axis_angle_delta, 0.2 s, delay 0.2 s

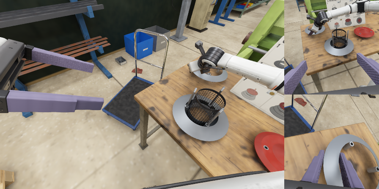R 669 -405 48, 64 -28 -71, -5 -94 33, 38. L 348 79 298, 20 -83 -52, -95 -29 8, 128. Base. Camera 147 -10 476, 64 -8 -76, -13 -99 0

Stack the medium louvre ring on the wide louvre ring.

right position: 0.6 4.6 4.3; rotation: -0.08 0.03 1.00 6.1; gripper: 3.2
left position: 0.0 0.0 0.0
base: 0.0 0.0 0.0
